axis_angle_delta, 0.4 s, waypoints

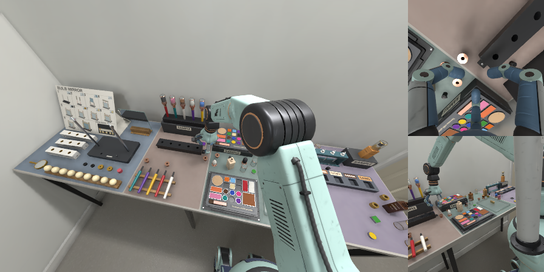R 513 300 84, -1 13 -99, 97 22 2, 45, tips 0 -30 132, 27 15 133, -27 15 132. Base. Camera 49 224 713, 65 12 -75, 18 -98 0

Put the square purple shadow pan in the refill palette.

position: 8.0 3.0 0.3; rotation: 0.13 -0.17 0.98 19.0; gripper: 4.5; thumb: 0.0 0.0 0.0; index: 0.0 0.0 0.0; middle: -0.1 -0.1 0.0
base: 0.0 0.0 0.0
